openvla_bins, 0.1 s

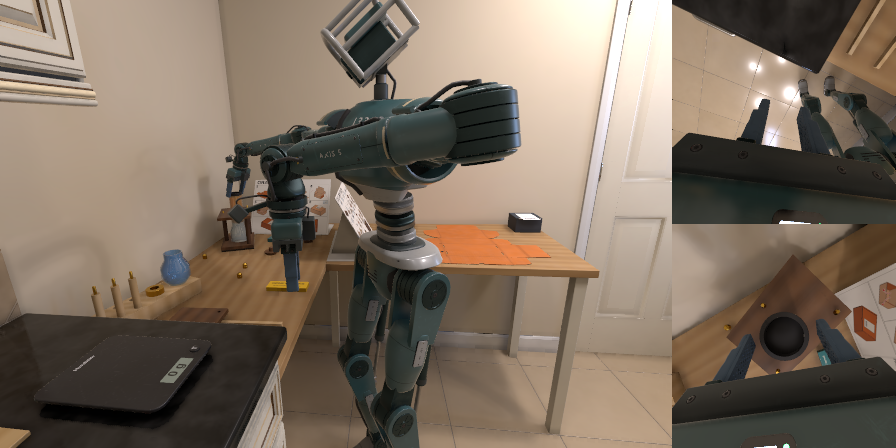R -469 -145 1589, -29 87 39, 40 -26 88, 80. L -77 100 622, 4 96 27, -5 -27 96, 37. Base. Camera 536, -3 -96 -28

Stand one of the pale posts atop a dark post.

128 127 128 128 128 128 185 128 128 128 128 128 128 85 128 128 128
